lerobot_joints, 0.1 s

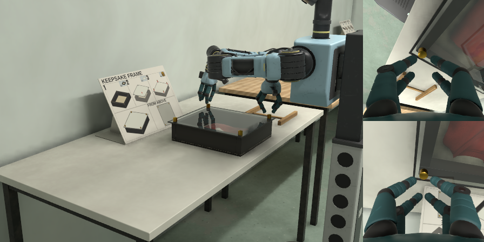R joints 72 16 -67 70 59 -90 -52, 598 -74 927, 20 2 -98, -17 99 -1, 24, tips 19 -20 131, 19 20 131, -19 10 131, -19 -10 131. L joints 84 7 -94 120 72 -83 -31, 281 -88 927, 13 -16 -98, 82 57 1, 23, tips 19 20 131, 19 -19 131, -19 -26 131, -19 26 131. Torso joints 694. Base. Camera -462 1672 1446, 54 -79 -30, -82 -57 0
{"right_j1.pos": 71.5, "right_j2.pos": 16.1, "right_j3.pos": -67.4, "right_j4.pos": 69.8, "right_j5.pos": 59.2, "right_j6.pos": -90.3, "right_j7.pos": -52.0, "right_grip.pos": 21, "right_thumb_x.pos": 18.5, "right_thumb_y.pos": -19.9, "right_thumb_z.pos": 130.9, "right_index_x.pos": 18.6, "right_index_y.pos": 20.0, "right_index_z.pos": 131.2, "right_middle_x.pos": -18.6, "right_middle_y.pos": 9.9, "right_middle_z.pos": 131.0, "right_ring_x.pos": -18.6, "right_ring_y.pos": -9.5, "right_ring_z.pos": 131.2, "left_j1.pos": 84.3, "left_j2.pos": 6.5, "left_j3.pos": -93.9, "left_j4.pos": 119.7, "left_j5.pos": 72.0, "left_j6.pos": -83.3, "left_j7.pos": -31.2, "left_grip.pos": 21, "left_thumb_x.pos": 18.8, "left_thumb_y.pos": 20.0, "left_thumb_z.pos": 130.9, "left_index_x.pos": 18.6, "left_index_y.pos": -19.3, "left_index_z.pos": 131.4, "left_middle_x.pos": -18.6, "left_middle_y.pos": -25.6, "left_middle_z.pos": 131.4, "left_ring_x.pos": -18.6, "left_ring_y.pos": 25.6, "left_ring_z.pos": 131.1, "t1.pos": 694.1, "forward.pos": 0.0, "left.pos": 0.0, "turn_left.pos": 0.0}

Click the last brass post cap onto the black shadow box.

{"right_j1.pos": 70.9, "right_j2.pos": 16.5, "right_j3.pos": -67.6, "right_j4.pos": 70.4, "right_j5.pos": 58.9, "right_j6.pos": -89.4, "right_j7.pos": -52.2, "right_grip.pos": 21, "right_thumb_x.pos": 18.5, "right_thumb_y.pos": -19.9, "right_thumb_z.pos": 131.0, "right_index_x.pos": 18.6, "right_index_y.pos": 19.9, "right_index_z.pos": 131.4, "right_middle_x.pos": -18.6, "right_middle_y.pos": 9.8, "right_middle_z.pos": 131.1, "right_ring_x.pos": -18.6, "right_ring_y.pos": -9.3, "right_ring_z.pos": 131.2, "left_j1.pos": 83.7, "left_j2.pos": 6.8, "left_j3.pos": -94.5, "left_j4.pos": 119.7, "left_j5.pos": 71.5, "left_j6.pos": -82.5, "left_j7.pos": -31.2, "left_grip.pos": 21, "left_thumb_x.pos": 18.8, "left_thumb_y.pos": 19.9, "left_thumb_z.pos": 131.0, "left_index_x.pos": 18.6, "left_index_y.pos": -19.4, "left_index_z.pos": 131.3, "left_middle_x.pos": -18.6, "left_middle_y.pos": -26.0, "left_middle_z.pos": 131.3, "left_ring_x.pos": -18.6, "left_ring_y.pos": 25.8, "left_ring_z.pos": 131.1, "t1.pos": 694.0, "forward.pos": -0.1, "left.pos": -0.2, "turn_left.pos": 0.0}
